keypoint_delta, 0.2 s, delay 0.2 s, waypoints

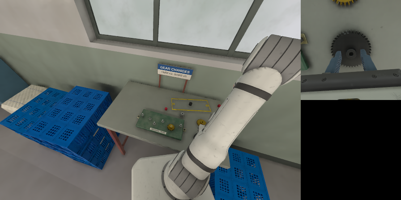R 349 718 306, 0 100 0, 95 0 -32, 44. Base. Camera 753, 0 74 67, 100 0 0

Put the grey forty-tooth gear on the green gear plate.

R499509499538500489465500513 B500500500
